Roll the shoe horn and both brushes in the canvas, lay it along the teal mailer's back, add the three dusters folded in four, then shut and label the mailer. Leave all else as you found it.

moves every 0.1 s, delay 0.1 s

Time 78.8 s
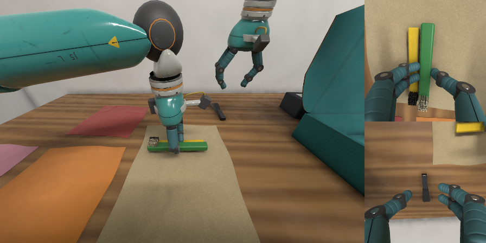C533 R539526342500598520400500498047t500467646i512531647m488531647e594466281 L495555310508599509502509400017t500517646i512483646m488483646e421503277 E500533

hold
Lt500493498i500505499m500505499
Lt500501500i500501500m500501500
Lt500502500i500499500m500499500
Lt500503500i500497500m500497500
Lt500503500i500496500m500496500
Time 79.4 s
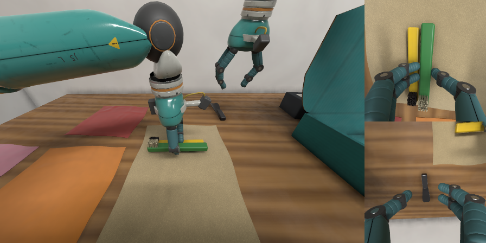C533 R539526342500598520400500498047t500467646i512531647m488531647e594466281 L495555310508599509502509400020t500520646i512482646m488482647e421503277 E500533

Lt500508499i500492500m500491500
Lt500507499i500494500m500493500
hold
hold
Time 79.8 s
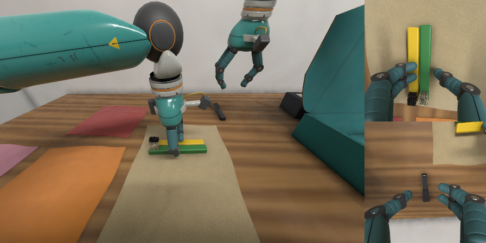C533 R539526342500598520400500498047t500467646i512531647m488531647e594466281 L495555310508599509502509400034t500526646i512475646m488475647e421503277 E500533

hold
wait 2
L499491500
L499481500500499500500e500494502
L498474501501498501500e500491504
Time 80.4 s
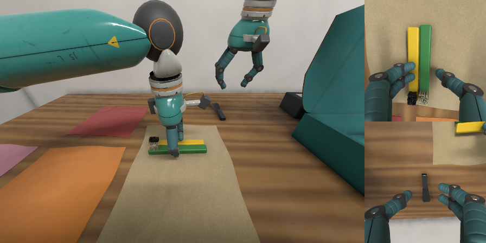C533 R539526342500598520400500498047t500467646i512531647m488531647e594466281 L494553310508599509502509400036t500527645i512474646m488474647e421502277 E500533

L498472500500496500500
L495477500499490500500
L493481501499484500500
L491485502499481500500
